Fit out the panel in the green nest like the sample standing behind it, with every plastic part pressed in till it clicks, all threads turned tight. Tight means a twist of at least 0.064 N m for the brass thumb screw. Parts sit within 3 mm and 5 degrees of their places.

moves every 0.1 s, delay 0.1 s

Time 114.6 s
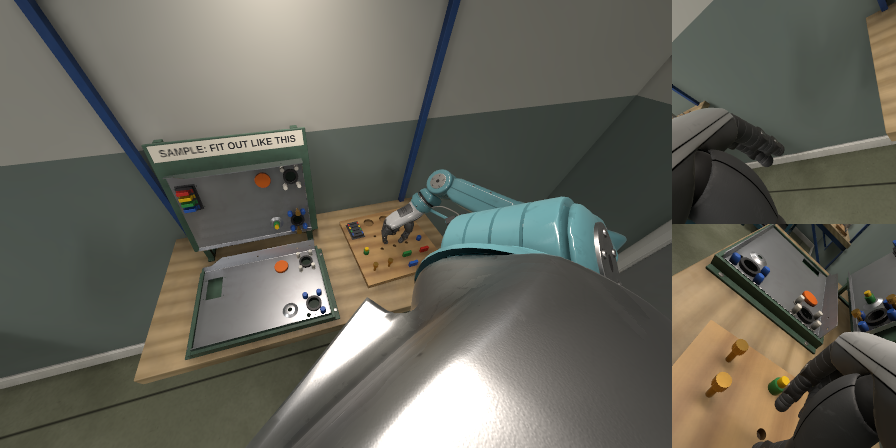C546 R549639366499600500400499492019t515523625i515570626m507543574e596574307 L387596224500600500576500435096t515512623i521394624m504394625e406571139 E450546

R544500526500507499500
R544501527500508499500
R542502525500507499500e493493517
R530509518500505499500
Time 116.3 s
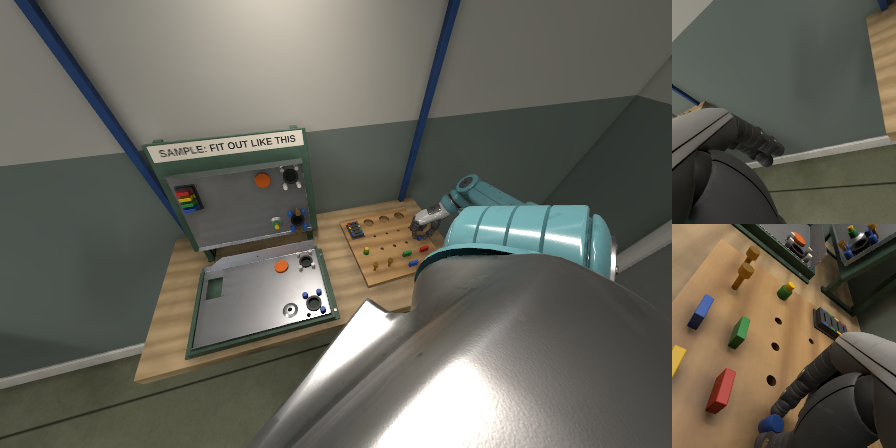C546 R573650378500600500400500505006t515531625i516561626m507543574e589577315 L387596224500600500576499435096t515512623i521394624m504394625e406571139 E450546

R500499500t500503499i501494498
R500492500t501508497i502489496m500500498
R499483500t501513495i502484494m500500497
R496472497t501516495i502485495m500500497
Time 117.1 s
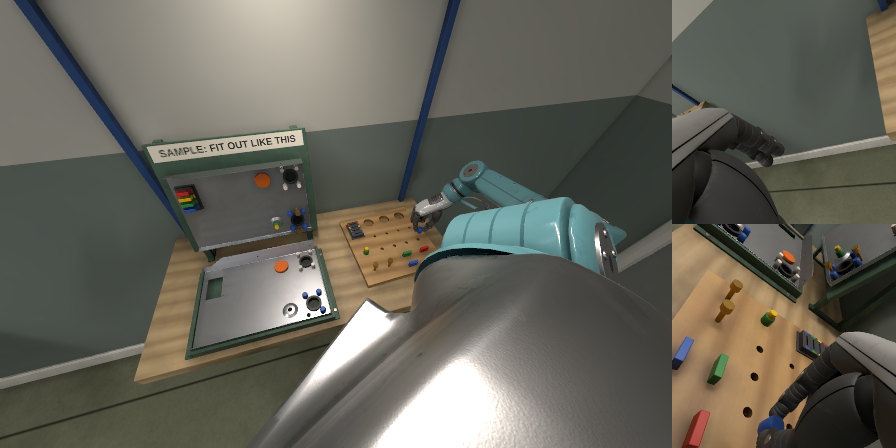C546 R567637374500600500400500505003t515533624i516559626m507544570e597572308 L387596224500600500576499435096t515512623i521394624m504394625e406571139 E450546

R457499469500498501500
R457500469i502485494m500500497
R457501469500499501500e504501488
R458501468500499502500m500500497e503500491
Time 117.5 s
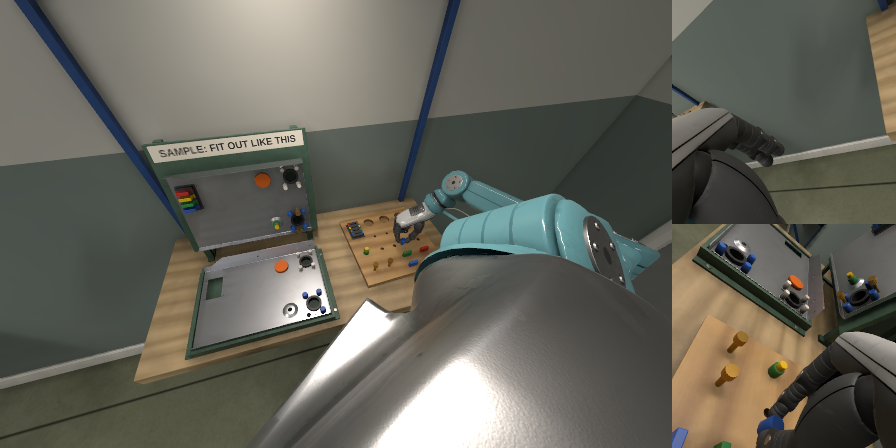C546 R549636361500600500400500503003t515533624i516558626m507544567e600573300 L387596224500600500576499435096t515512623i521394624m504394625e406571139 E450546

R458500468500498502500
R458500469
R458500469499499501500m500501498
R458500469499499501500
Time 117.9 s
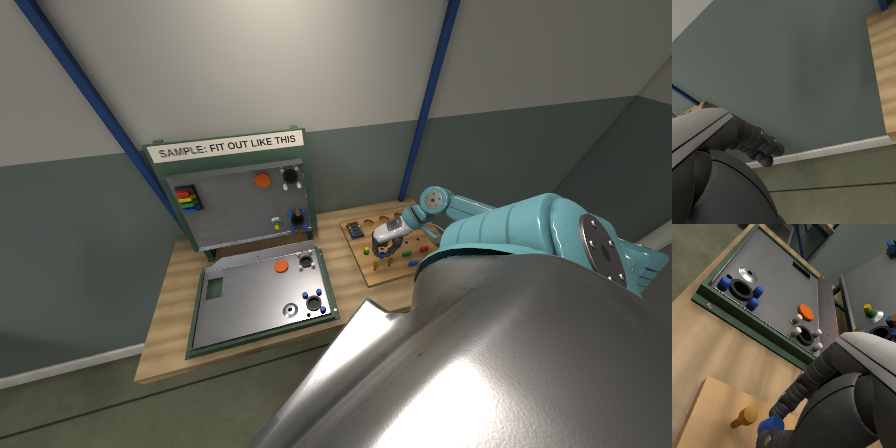C546 R531637347499600500400499502003t515533624i516558625m507544564e601574297 L387596224500600500576499435096t515512623i521394624m504394625e406571139 E450546

R458500469500499501500
R458499469500498501500
R458499469
R458500469500499502500
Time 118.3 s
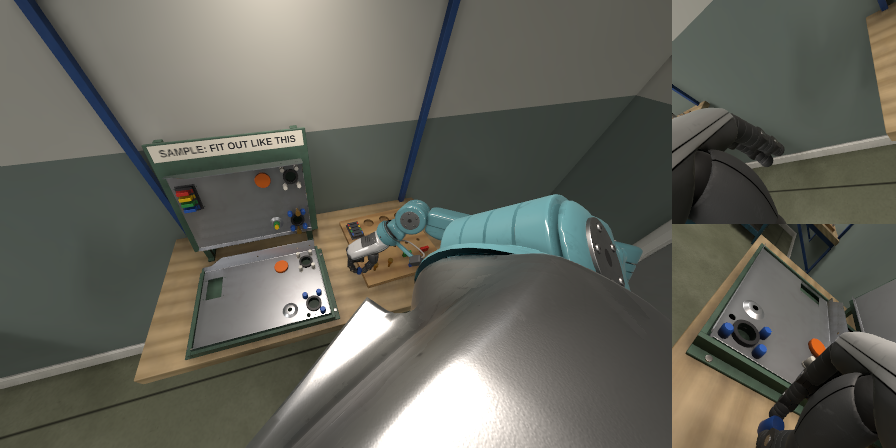C546 R513637334498600500400498500004t515533624i516558625m507545562e598577300 L387596224500600500576499435096t515512623i521394624m504394625e406571139 E450546

R458500469
R458500469500499501500e473532502
R458501470e468536499
R461506472499499501500e467534494
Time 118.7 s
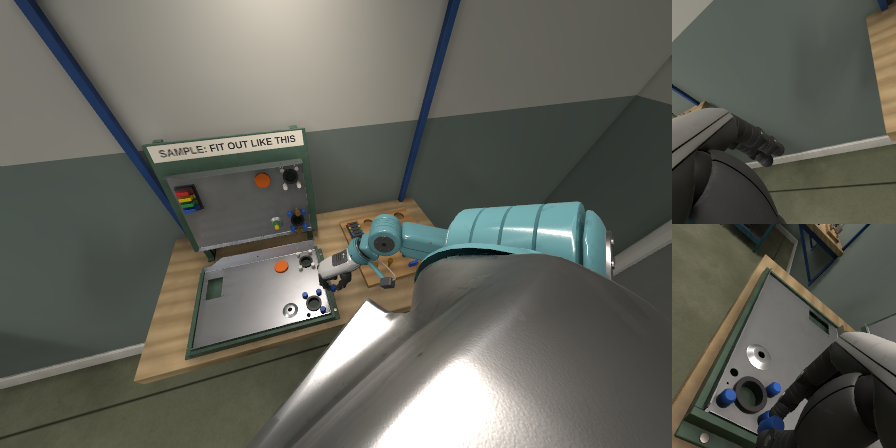C546 R492637318497600501400497498004t515533624i516558625m507545562e585592303 L387596224500600500576499435096t515512623i521394624m504394625e406571139 E450546

R466513475499499501500
R480520484
R493522494
R500515500
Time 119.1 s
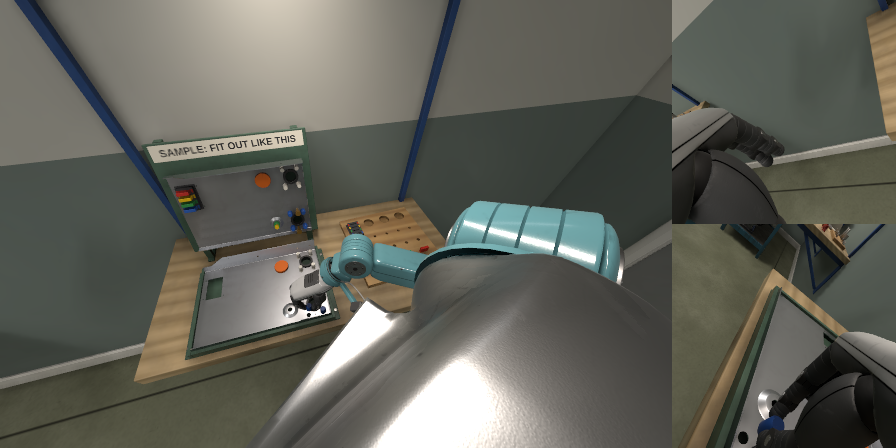C546 R481642310496600500400496497004t515533624i516558625m507545562e577600300 L387596224500600500576499435096t515512623i521394624m504394625e406571139 E450546

hold
R501501500
hold
R500500500
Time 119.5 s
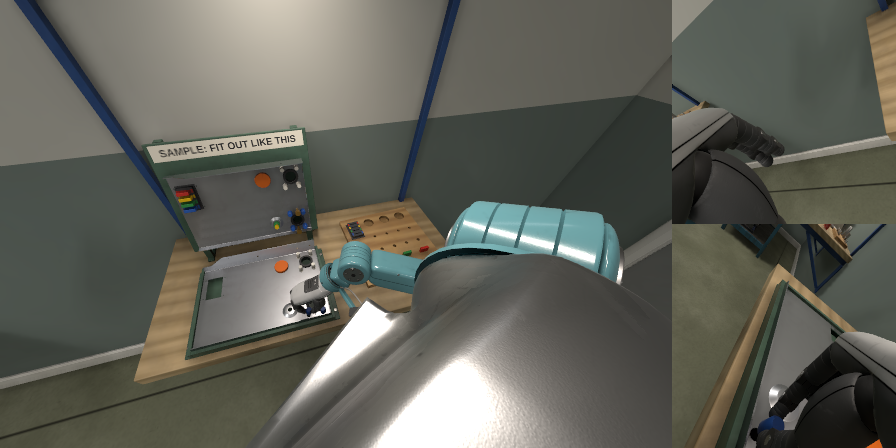C546 R481646310496600500400496497004t515533624i516558625m507545562e577600298 L387596224500600500576499435096t515512623i521394624m504394625e406571139 E450546

R498502500501500496500
R496504499502500493500
R497505499502500495500
R499505500
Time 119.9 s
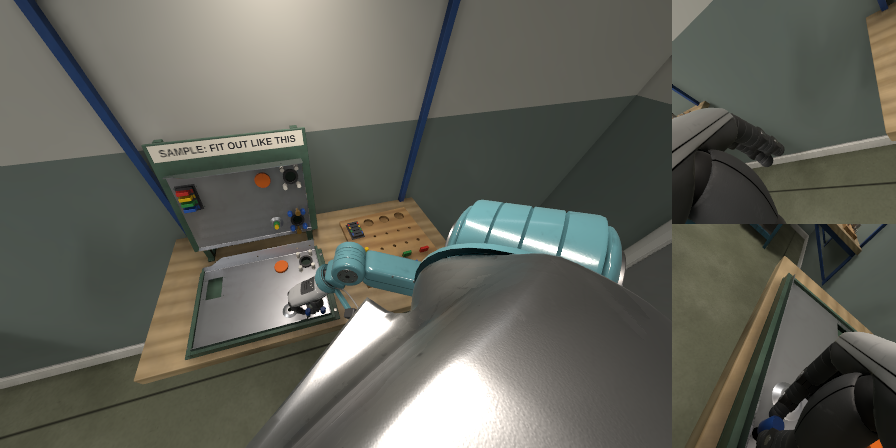C546 R480647310502600501400502497004t515533624i516558625m507545562e574602299 L387596224500600500576499435096t515512623i521394624m504394625e406571139 E450546

R500505500
R500505500t503515496
R500505500
R500505500
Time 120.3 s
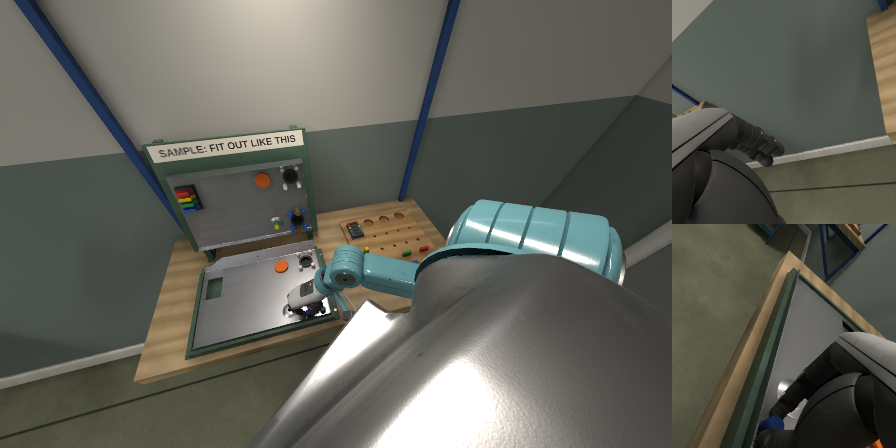C546 R480649310502600502400502497004t515533624i516558625m507545562e573603298 L387596224500600500576500435096t515512623i521394624m504394625e406571139 E450546

hold
hold
Rt502511497i502489497
R501500500t501504499i501496499
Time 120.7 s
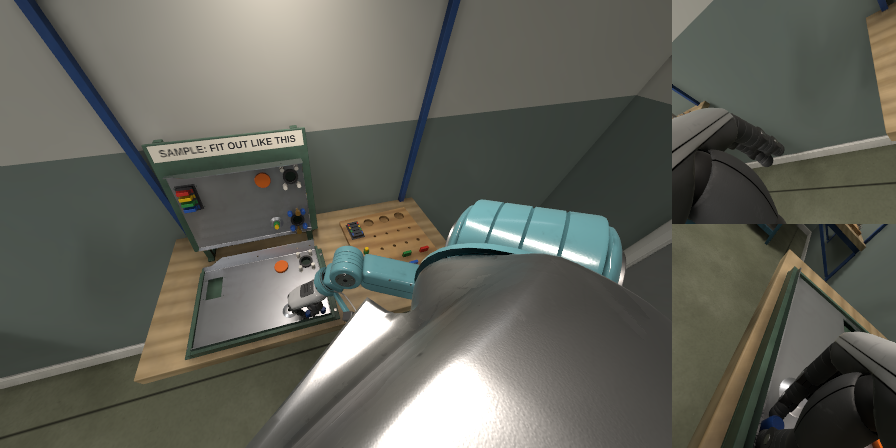C546 R480650310502600502400502497004t516533624i516558626m507545562e573603298 L387596224500600500576500435096t515512623i521394624m504394625e406571139 E450546

Rt500499500i500501500
R501501500t500498500
R501500500t500498500i500501499
R501499500t500498500i499502500
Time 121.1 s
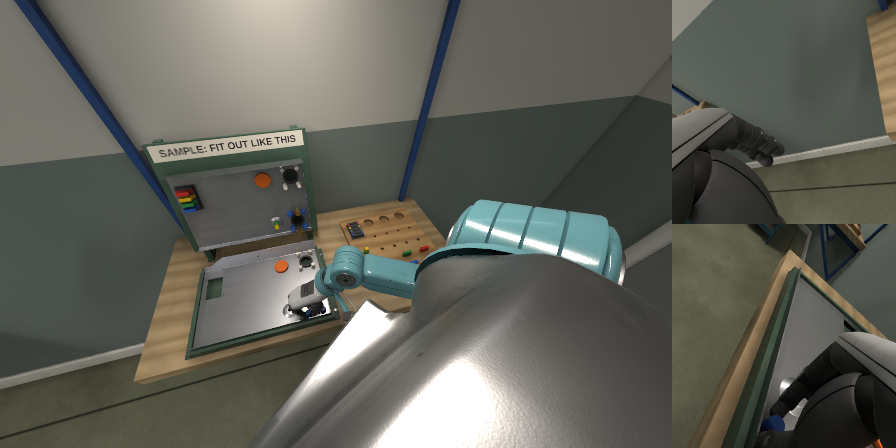C546 R480650310502600502400502497007t515531625i516560626m507545562e573603298 L387596224500600500576499435096t515512623i521394624m504394625e406571139 E450546

R501495500t500495500i499506500m500500502
R500491500t500496500i499507500
R500489500499500501500i500504500m500500505
R498489501498499502500m499499508
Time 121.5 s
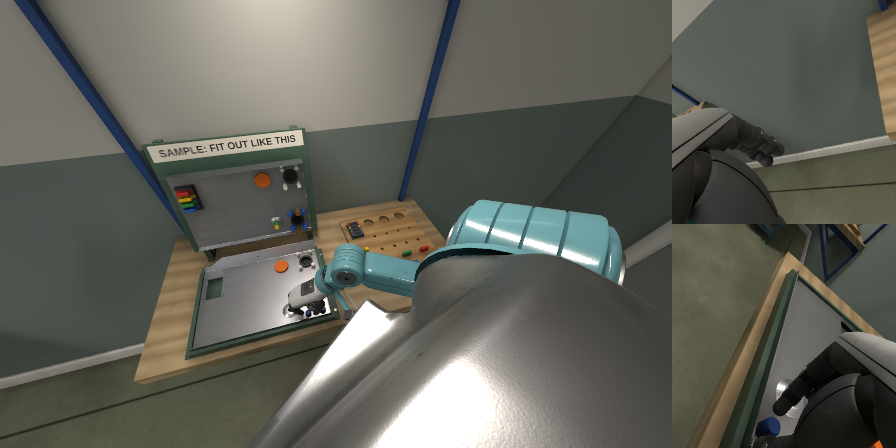C546 R480646310502600501400502497014t515527625i515567626m507545565e574602299 L387596224500600500576499435096t515512623i521394624m504394625e406571139 E450546

R491493501498500502500
R483497501m500501504
R486501500500500500500m500500502
R493504500m500500502
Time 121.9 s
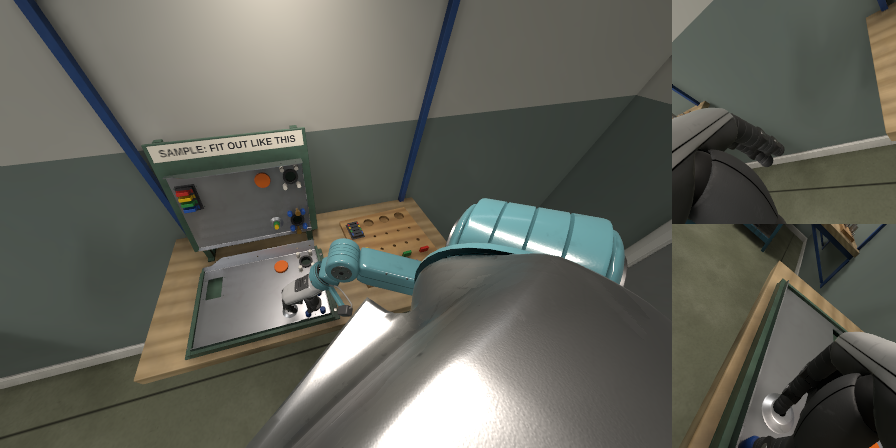C546 R476645310500600500400500497014t515527624i515567626m506544571e571603300 L387596224500600500576499435096t515512623i521394624m504394625e406571139 E450546

R499509500
R501512500m500500502
R502515500
R502517500t499500500
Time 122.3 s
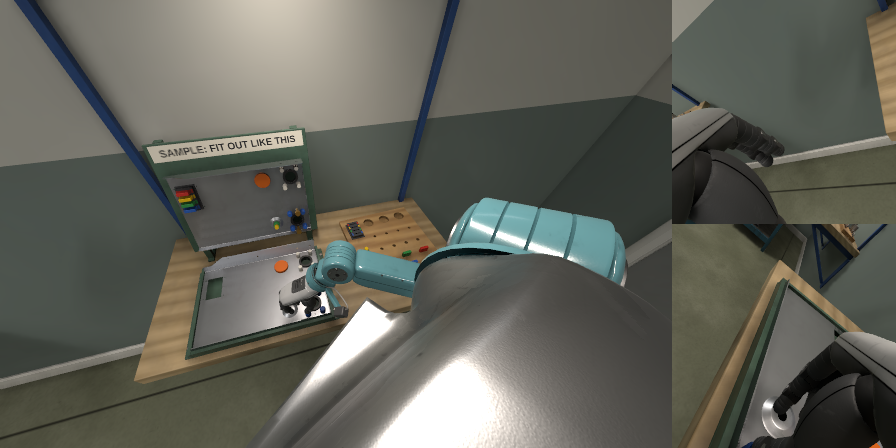C546 R474646310500600500400500497014t516527624i515567626m506544574e568604301 L387596224500600500576500435096t515512623i521394624m504394625e406571139 E450546

R502517500
hold
hold
R502508500t499495502i500505500
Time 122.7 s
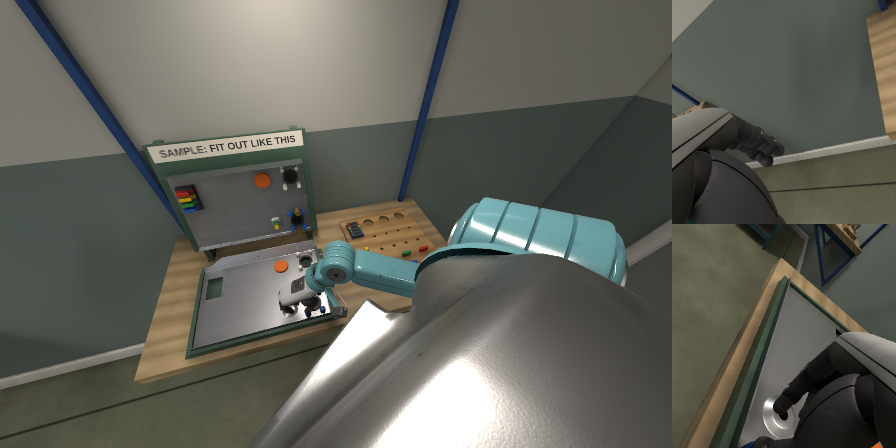C546 R474646310501600500400501497014t516527623i515567626m506544574e568604301 L387596224500600500576500435096t515512623i521394624m504394625e406571139 E450546

R502499501t499494502e504500497
R504489505t499492502e506496501
R510482510500499502500e511490508
R521486521500498501500t500499499e520481515
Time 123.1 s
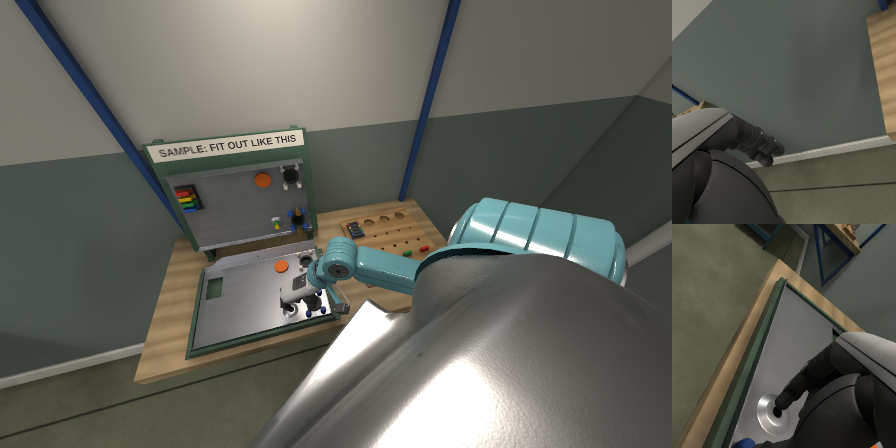C546 R476643311501600500400501497022t514521625i515572626m506544574e569604301 L387596224500600500576499435096t515512623i521394624m504394625e406571139 E450546

R529495533500497501500t501501499e527474518
R534500538500497500500e529470518
R535500538500496500500e526469516
R534500538500496500500e522470513
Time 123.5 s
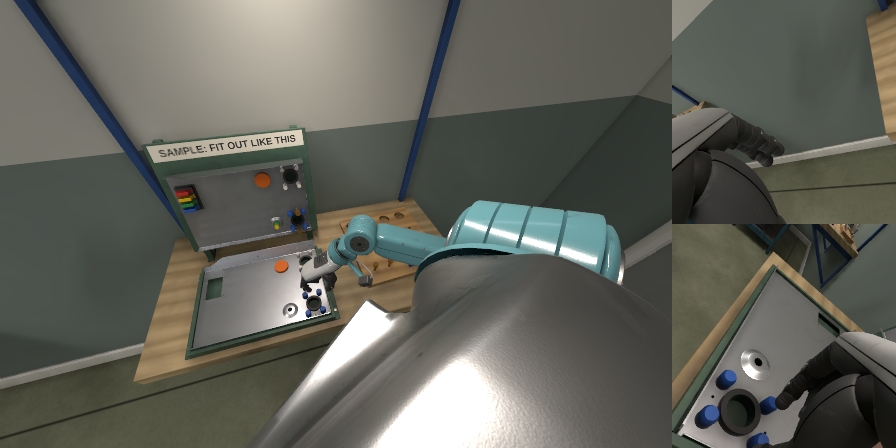C546 R490641327500600500400500491022t515521624i515572626m506544574e582590309 L387595224500600500576499435096t515512623i521394624m504394625e406571139 E450546

R534500538500497500500e518474510
R534500538500497500500
R534500538500497500500
R534500538500497499500
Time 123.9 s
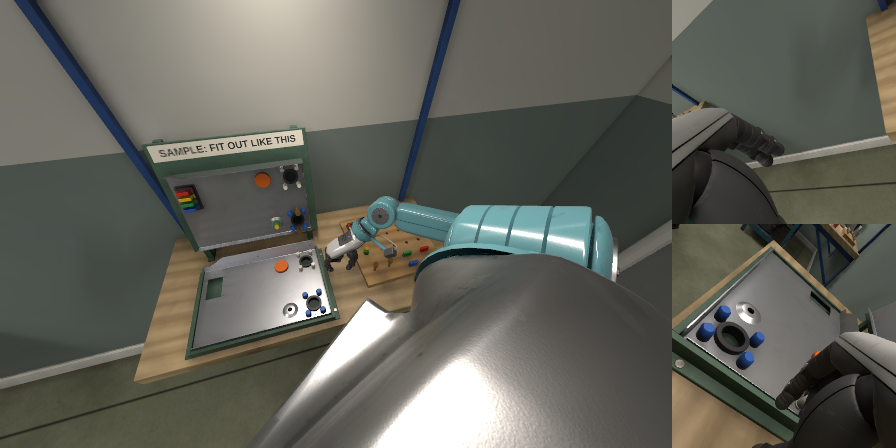C546 R503641342499600500401499487022t515521624i515572626m506544574e588582312 L387596224500600500576499435096t515512623i521394624m504394625e406571139 E450546

R535501537500496499500
R534501537501496500500
R532501536501497500500
R524505527500498499500
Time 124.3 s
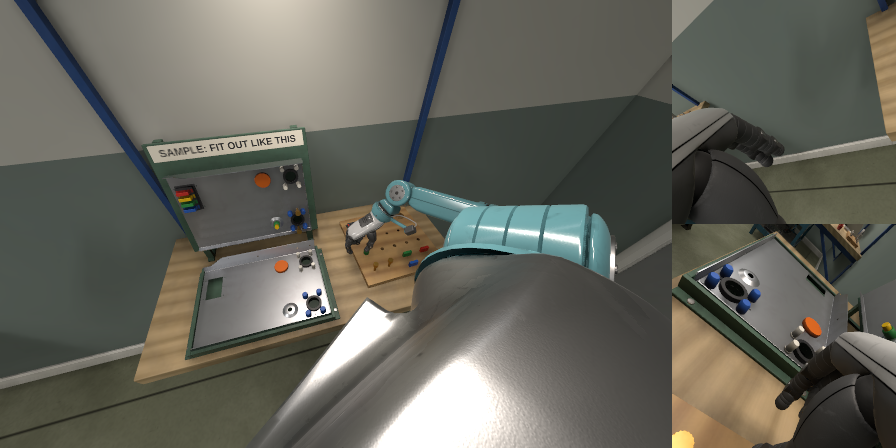C546 R520641360499600500402499482022t515521624i515572626m506544574e589577316 L387595224500600500576500435096t515512623i521394624m504394625e406571139 E450546

R515509517500498499500
R507508508
hold
hold
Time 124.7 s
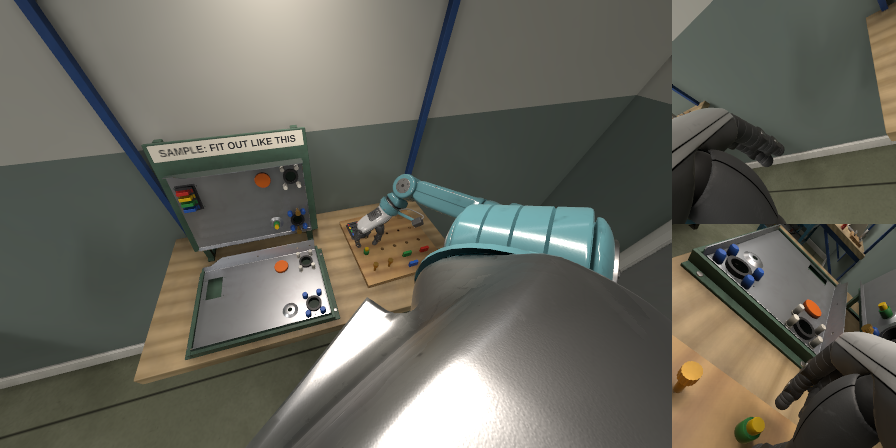C546 R524644364500600500402500480022t515521624i515572626m506544574e587578317 L387595224500600500576499435096t515512623i521394624m504394625e406571139 E450546

hold
hold
R502510497t500503500i500496500
R503518494t500505500i500493500
R502517495t500505500
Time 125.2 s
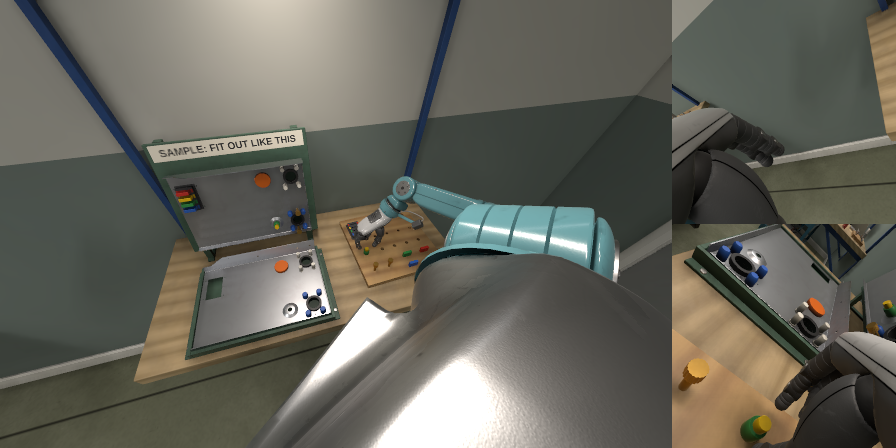C546 R525647363500600500402500480018t515524624i515569626m506544574e587579316 L387596224500600500576499435096t515512623i521394624m504394625e406571139 E450546

R500511499t500505500i500493500
Rt500504500i500493500
Rt500504500i501493500
Rt500504500i500498499
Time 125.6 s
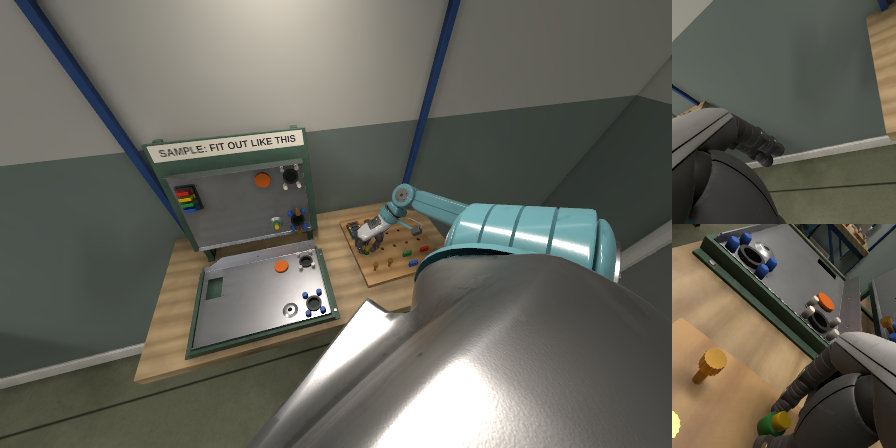C546 R524650363500600500402500480010t515528624i515562626m506544574e586581316 L387596224500600500576499435096t515512623i521394624m504394625e406571139 E450546

Rt500505500i500499499
R501501500t500501500i501496499
R500499500t500505499i501489498m500500499
R500492500t500510497i502484496m500500497
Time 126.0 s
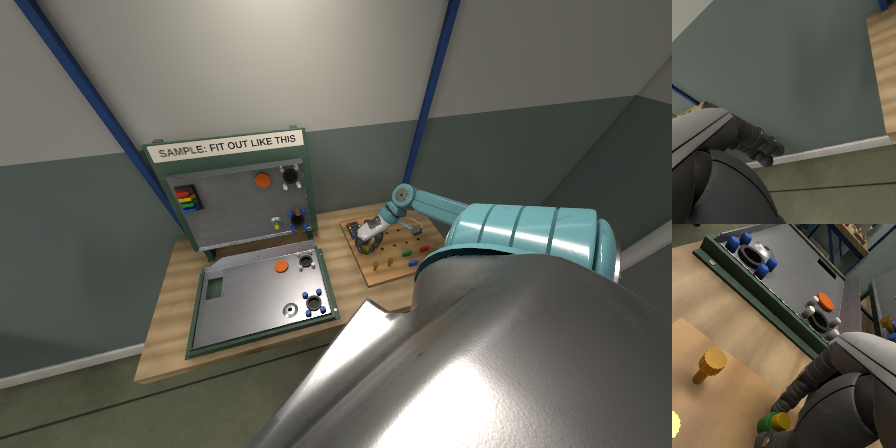C546 R525650363500600500402500480007t515531625i516562626m506544574e586581316 L387596224500600500576499435096t515512623i521394624m504394625e406571139 E450546

R499483499t501514495i503482494
R493474493500499500500m500500497
R485471486500498500500t502517495i503483494m500500497
R473480477500497500500i502484494m500500497
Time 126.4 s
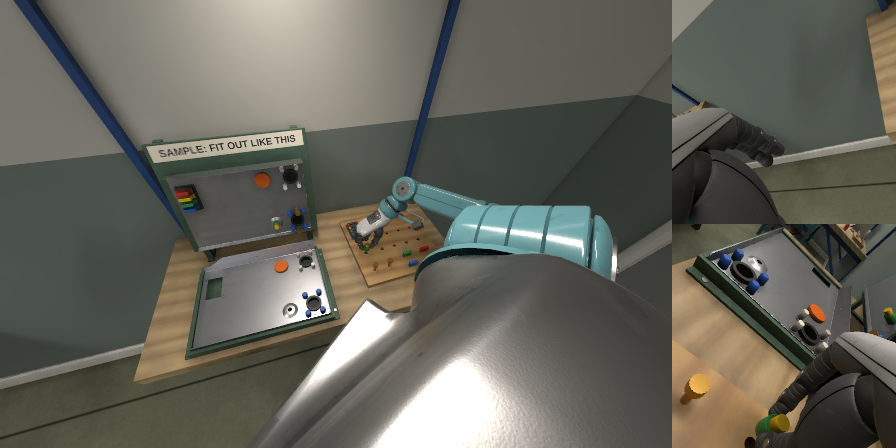C546 R522642361500600500402500479006t515530624i516559626m506544571e588578316 L387595224500600500576499435096t515512623i521394624m504394625e406571139 E450546

R463493469500495501500t502516495m500500497
R459499465499494501500
R458500465499495501500m500500497
R459500465500495501500
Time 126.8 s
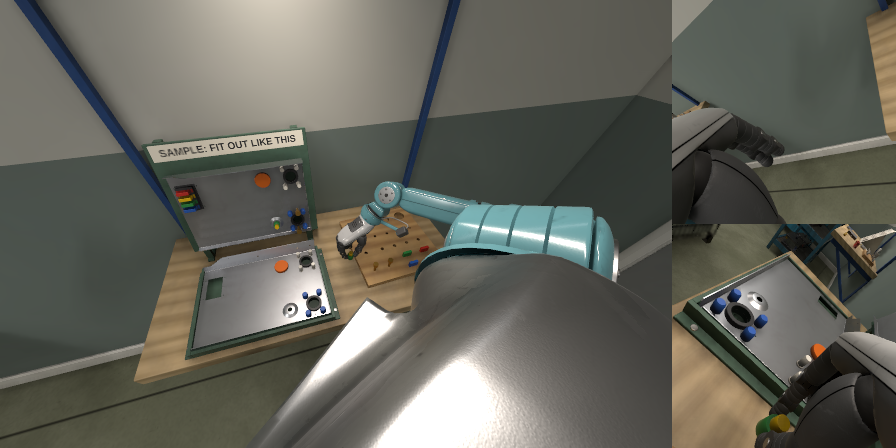C546 R507638347500600500404500472006t515531624i516559626m507544568e587577317 L387596224500600500576499435096t515512623i521394624m504394625e406571139 E450546

R459500464500495501500m500500497
R459500464499494501500
R459500465499494501500m500501497
R459500465500495501500
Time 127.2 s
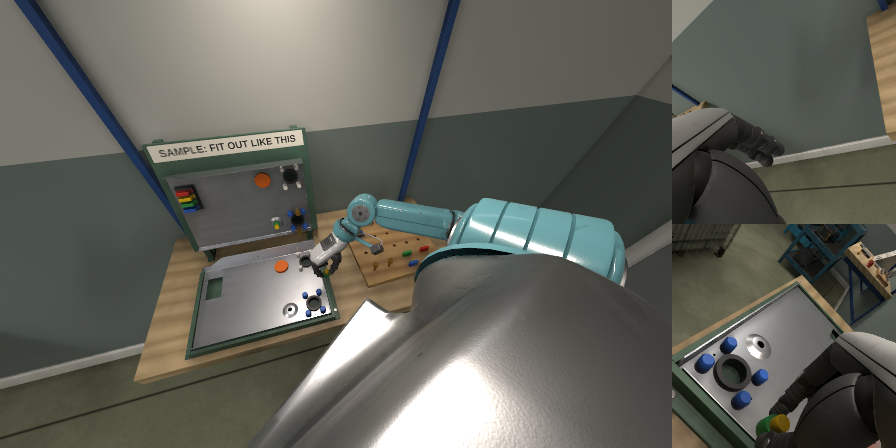C546 R487639330499600499407499464006t515531624i516559626m507545564e576586321 L387595224500600500576499435096t515512623i521394624m504394625e406571139 E450546

R459500465500495501500
R459500465500495501500
R463502468500495501500
R476511479
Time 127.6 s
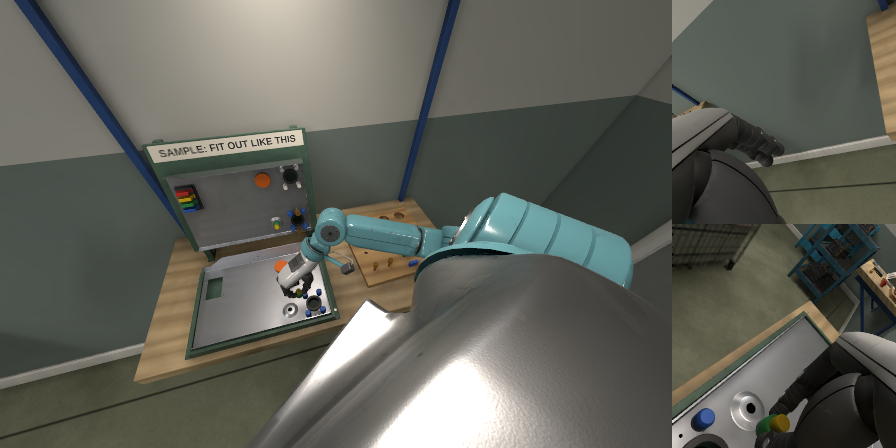C546 R471639317499600500409499458007t515531624i516559626m507545563e565594320 L387595224500600500576499435096t515512623i521394624m504394625e406571139 E450546

R491520491499499500500
R499515498
hold
hold
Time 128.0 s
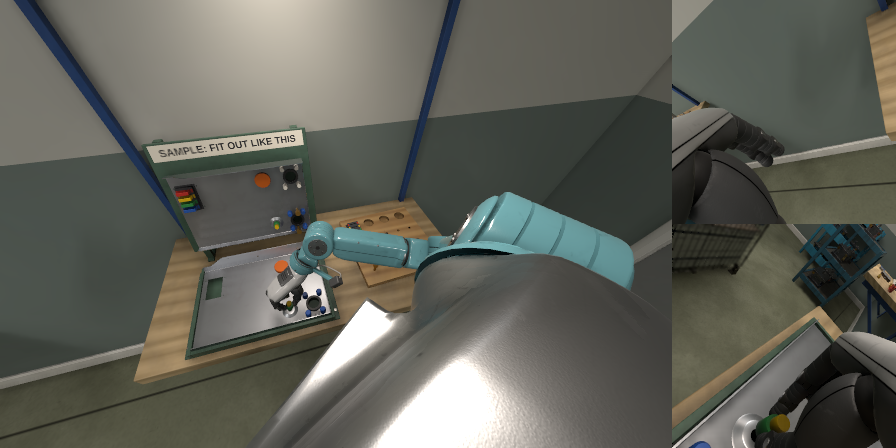C546 R467644313499600499410498456007t515531624i516559626m507545563e559599318 L387595224500600500576500435096t515512623i521394624m504394625e406571139 E450546

hold
R499504501
R499507501
R499508501e498504495
R500506500
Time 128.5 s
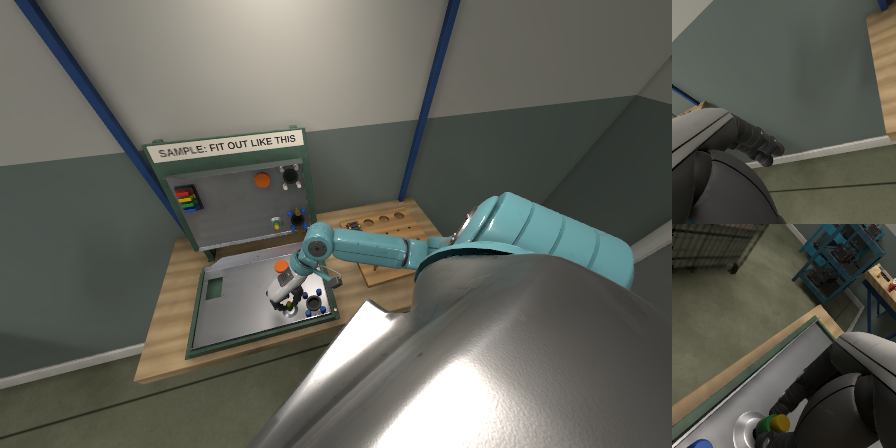C546 R467646313499600499410498456007t515531624i516559626m507545563e558599317 L387596224500600500576499435096t515512623i521394624m504394625e406571139 E450546

R500505500
R500505500
R500504500
hold
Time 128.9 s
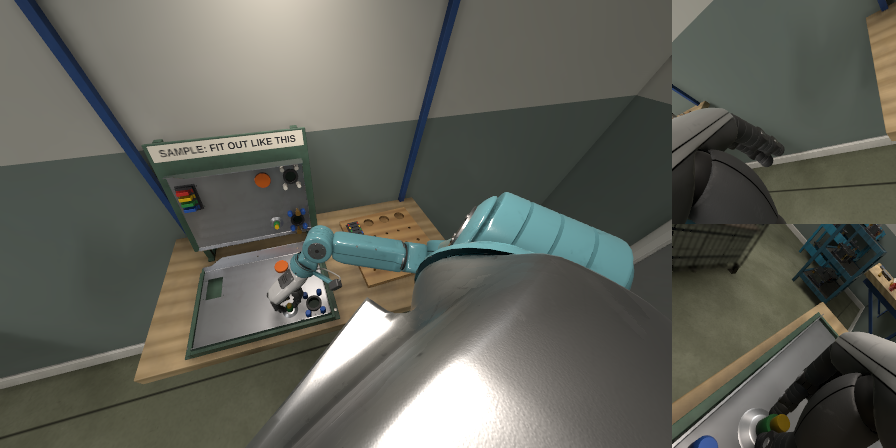C546 R467648313498600499410498456006t515531624i516559626m507545563e558601316 L387596224500600500576499435096t515512623i521394624m504394625e406571139 E450546

hold
R501501501t501508498i501492498
Rt500500501i500499500
R502501501t500499500i500501500
R502501501t500498500i500501500
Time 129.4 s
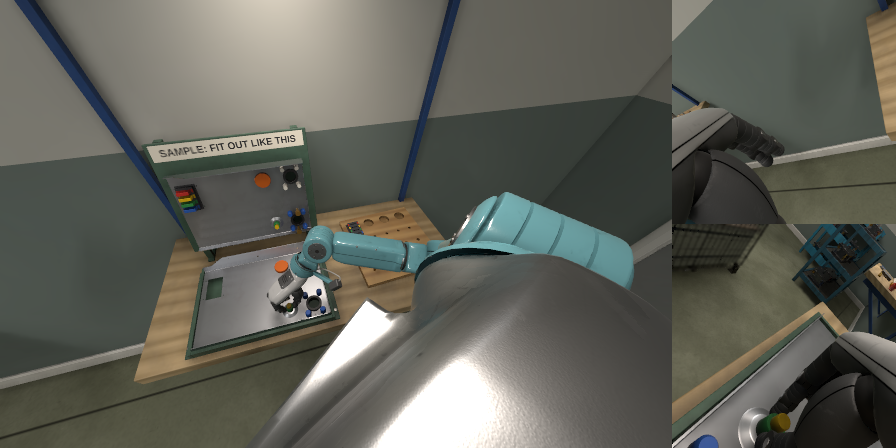C546 R467648313498600499410498456007t515530624i515560626m507545563e558600316 L387596224500600500576499435096t515512623i521394624m504394625e406571139 E450546

R502500501t500498499i500501499
R501498501t500497500i500501499
R501493501t500494500i500508499m500499504
R500487500t500496500i500508499
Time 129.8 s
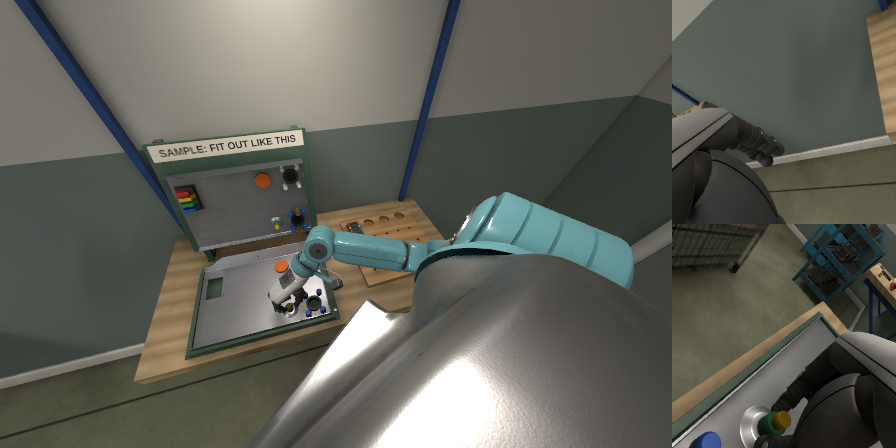C546 R467648314499600499410498456011t515528624i515563626m507545562e559600316 L387596224500600500576499435096t515512623i521394624m504394625e406571139 E450546

R499484499501500499500t500499500i500505499m500499508
R497484499i500501500
R490490496i500498500m500500506
R484497492500500499500m500500502
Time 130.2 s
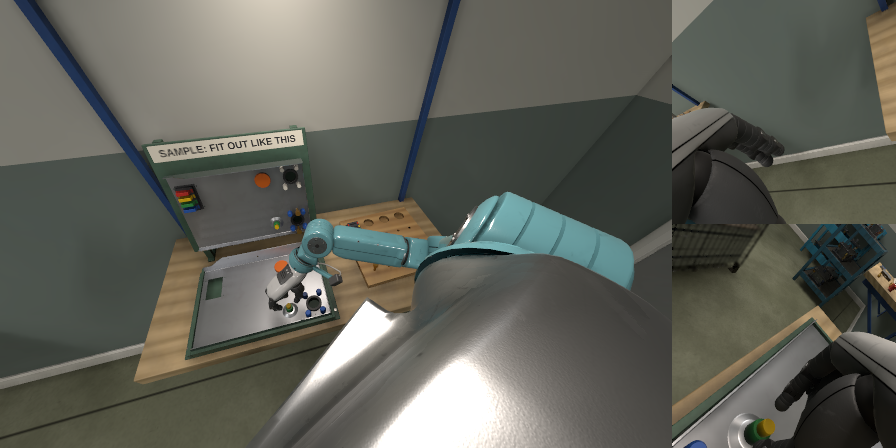C546 R467642313499600500410499456017t515525624i515570625m507544570e558599318 L387596224500600500576500435096t515512623i521394624m504394625e406571139 E450546

R487501493m500500502
R494503497m500500502
R499508499
R501513499
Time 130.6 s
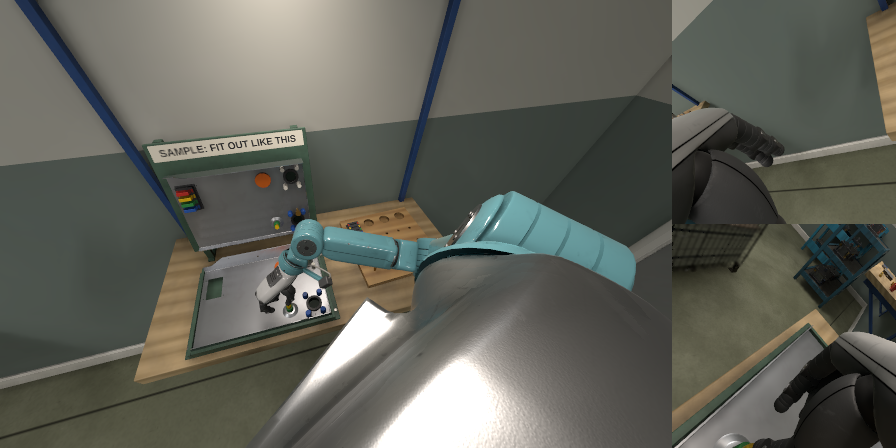C546 R462642311500600500410500456016t515525624i515568625m507544573e553601318 L387596224500600500576499435096t515512623i521394624m504394625e406571139 E450546

R501515499
R501517499
R502517500
R502517500
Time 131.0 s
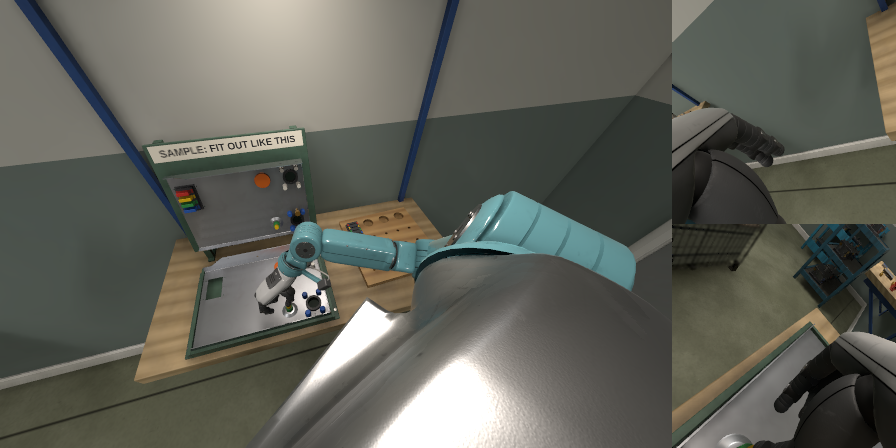C546 R461643312501600501410501456017t515524624i515568625m507544574e552601318 L387596224500600500576500435096t515512623i521394624m504394625e406571139 E450546

hold
Rt500502501
hold
R502518499t500503501
R502519499
hold
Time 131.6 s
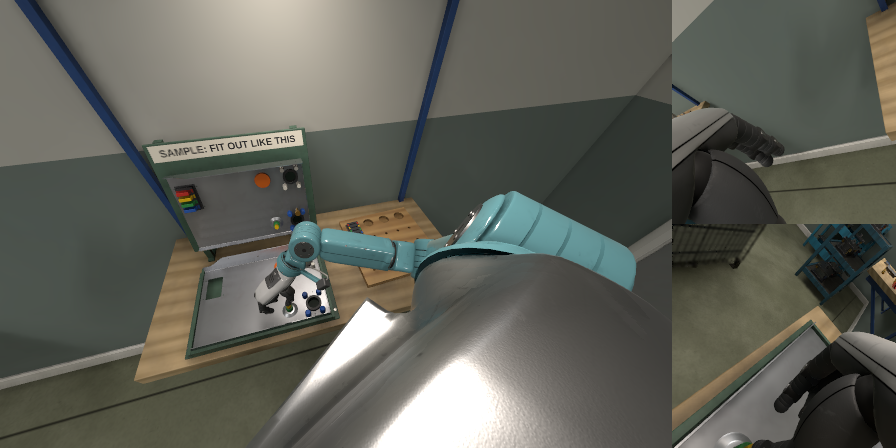C546 R461643312501600502410502456017t516524624i515568625m507544574e551601318 L387596224500600500576500435096t515512623i521394624m504394625e406571139 E450546

hold
R502509499t499495501i500507500
R503500500498499502500t499489501i500512500
R505491506t500486501
R510485514499501502500t500487500
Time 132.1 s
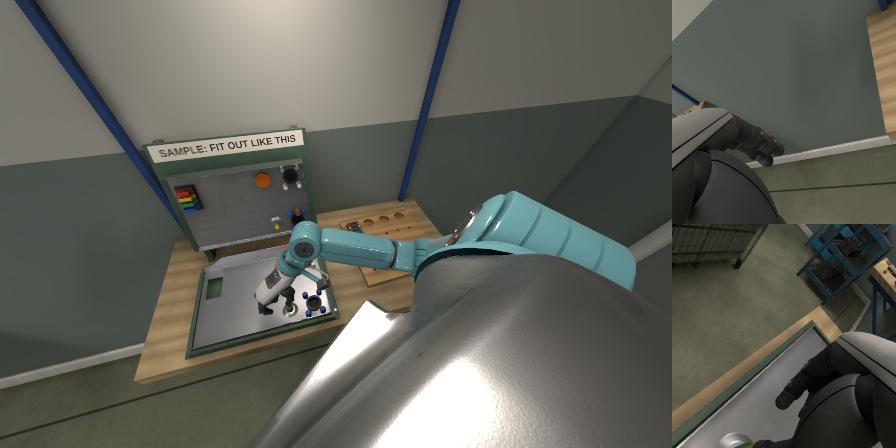C546 R463642311502600500410502455027t515519625i515577625m507544574e553600318 L387596224501600500576499435096t515512623i521394624m504394625e406571139 E450546

R518489526t501496499
R525496537500502501500t501501499e523484508
R528500543500502501500t500502500e525483507
R529500543500502500500e522482508
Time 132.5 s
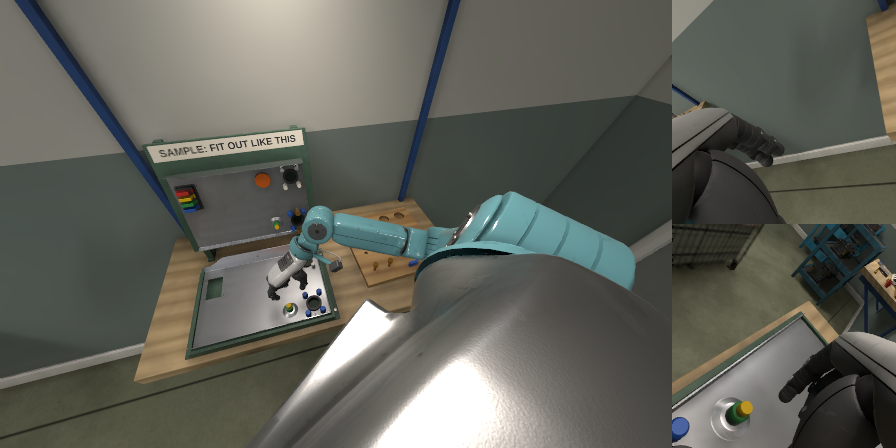C546 R469638322500600500410500457035t515512624i515580625m507544574e559596322 L387596224500600500576500435096t515512623i521394624m504394625e406571139 E450546

R529500543500503500500
R528500543500503500500
R529501542500502499500
R529501542500502499500
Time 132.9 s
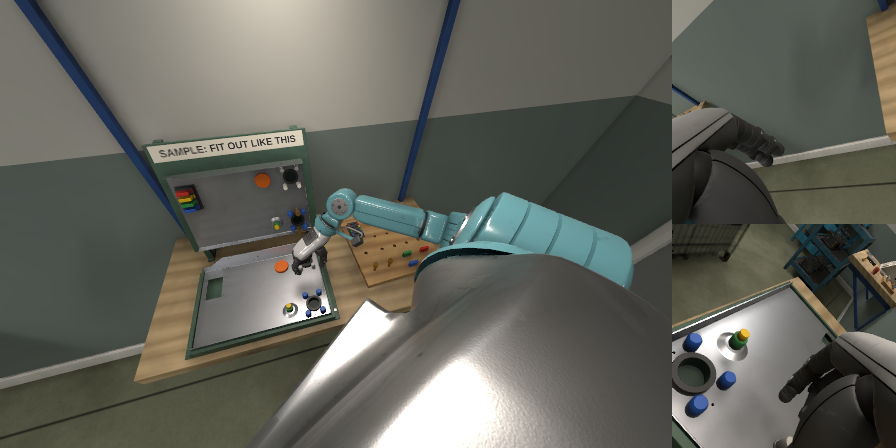C546 R482639340499600500408499461034t515513625i515580625m507544574e568588325 L387596224500600500576500435096t515512623i521394624m504394625e406571139 E450546

R529500543500502500500
R529500543501502500500
R529500543501502500500
R528500542500503499500
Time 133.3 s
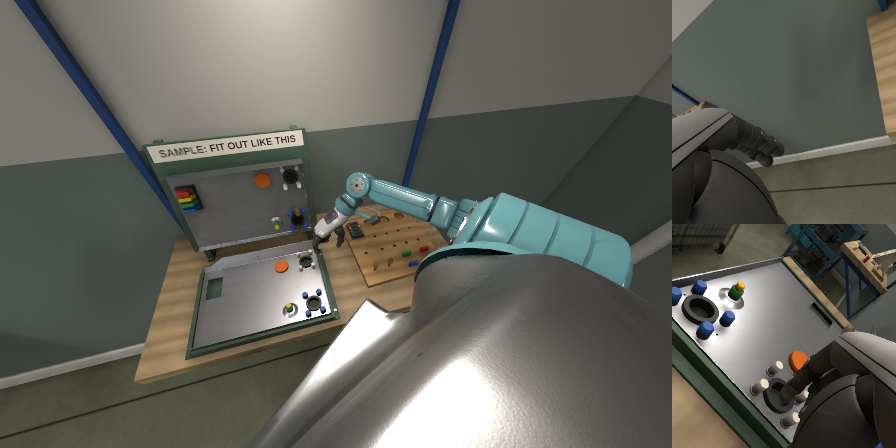C546 R496639361500600500407500464034t515513625i515580625m507544574e571582328 L387596224500600500576500435096t515512623i521394624m504394625e406571139 E450546

R528500543500503499500
R528501543
R528502542501502500500
R527504539
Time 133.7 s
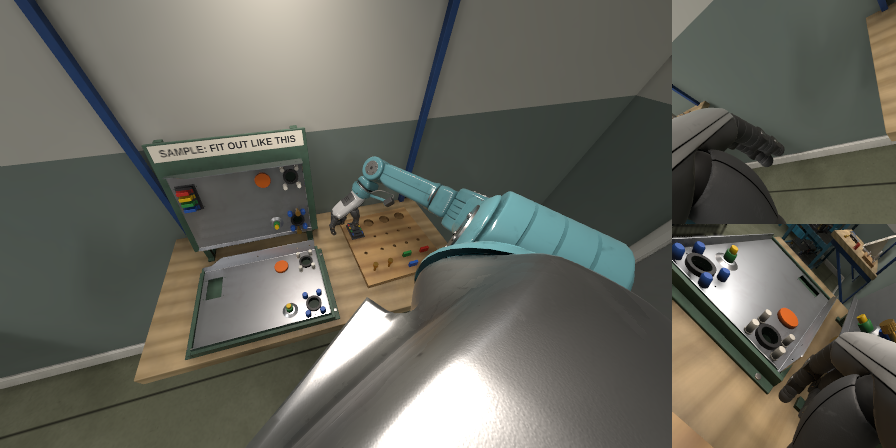C546 R507639377500600500406499467034t515513625i515580625m507544574e568580332 L387596224500600500576500435096t515512623i521394624m504394625e406571139 E450546

R519511528500502499500
R510517515
R503513506
hold
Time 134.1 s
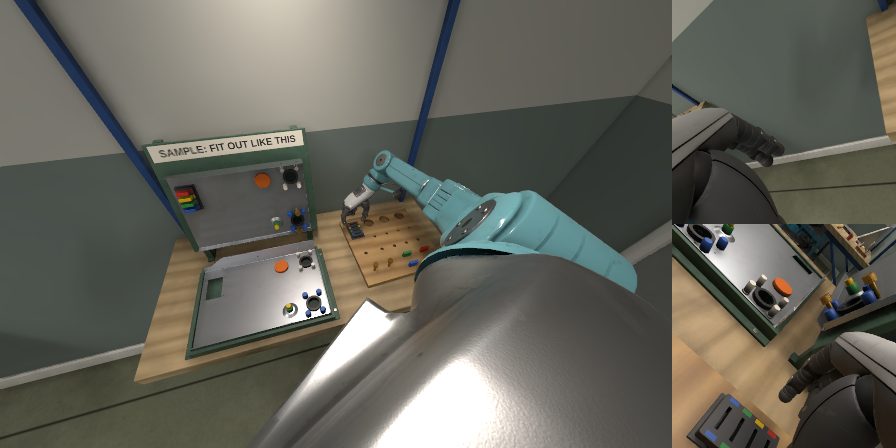C546 R515643389499600499405499469034t515513625i515580625m507544574e559579336 L387596224500600500576500435096t515512623i521394624m504394625e406571139 E450546

R500501500
hold
R500500500
hold
R501505498
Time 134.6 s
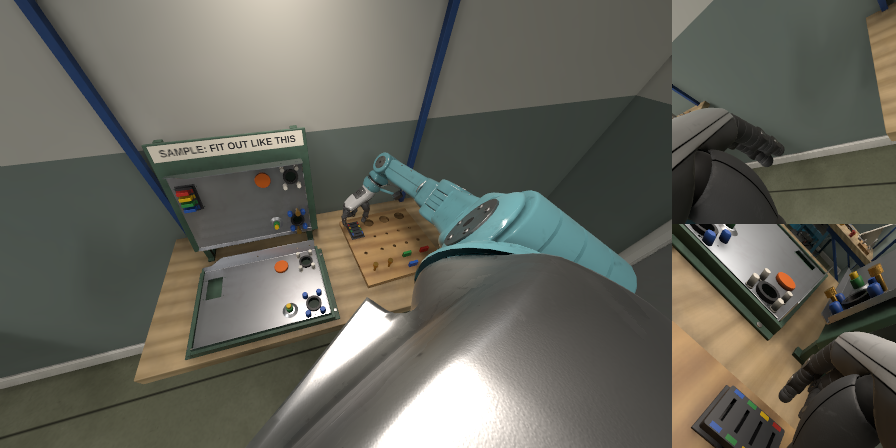C546 R515644390500600500405500469034t515513625i515580625m507544574e558579336 L387596224500600500576500435096t515512623i521394624m504394625e406571139 E450546

R503514494
R504517493
R502513496
R501508499
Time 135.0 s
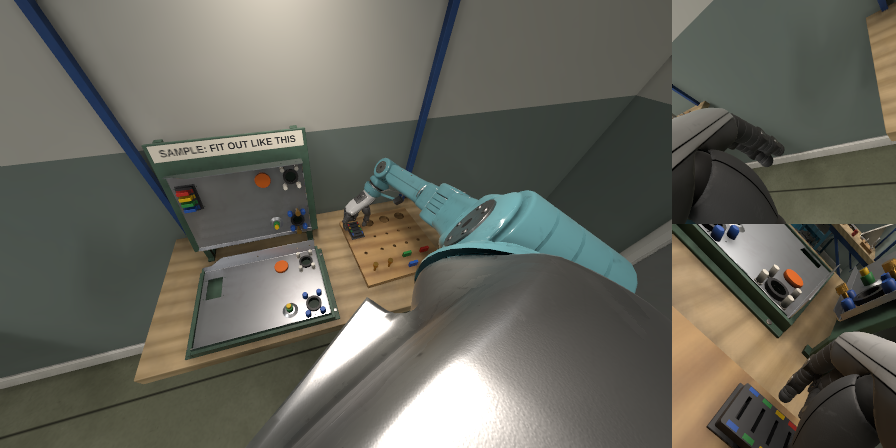C546 R516648388500600500405500469034t515513625i515580625m507544574e558581335 L387596224500600500576499435096t515512623i521394624m504394625e406571139 E450546

hold
hold
hold
Rt500504500i500495500
hold
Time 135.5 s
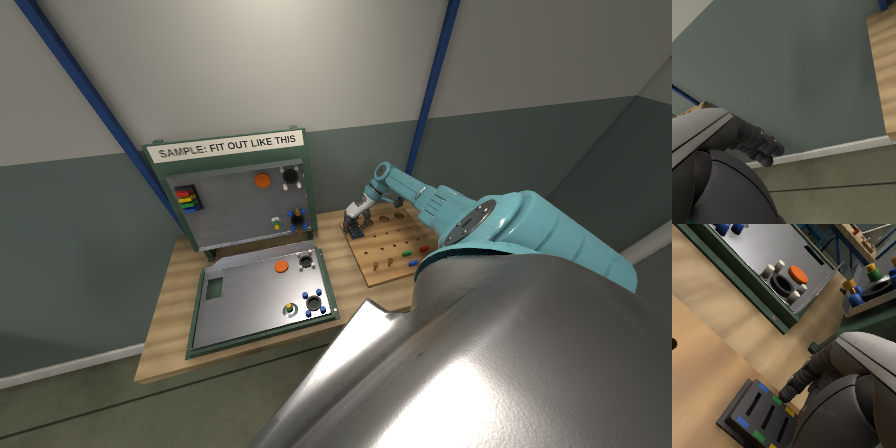C546 R516651388500600500405500469034t515513625i515580625m507544574e558582335 L387596224500600500576499435096t515512623i521394624m504394625e406571139 E450546

Rt500504500i500495500
Rt500504500i500496500
Rt500504500i500496500
Rt500504500i500496500
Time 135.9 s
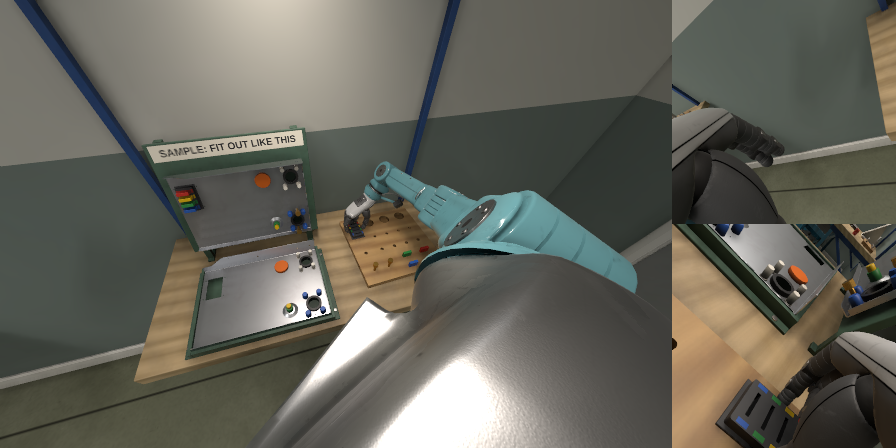C546 R516650388500600500405500469027t515517625i515575625m507544574e558582335 L387596224500600500576499435096t515512623i521394624m504394625e406571139 E450546

Rt500501500i500501500
Rt501510498i501490498m500500499
Rt501521495i502480495m500500497
Rt502529491i503472491
Rt502527492m500500497
Rt502528492i504471491m500500497
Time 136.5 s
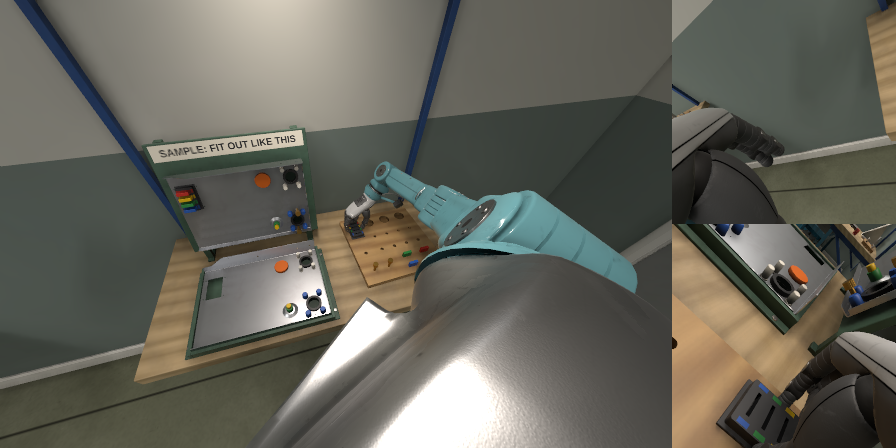C546 R517651388500600500405500469021t515522624i514572625m507544571e558582335 L387596224500600500576499435096t515512623i521394624m504394625e406571139 E450546

Ri505471491m500500497
Rm500500497
R500496500
R500488500m500500497
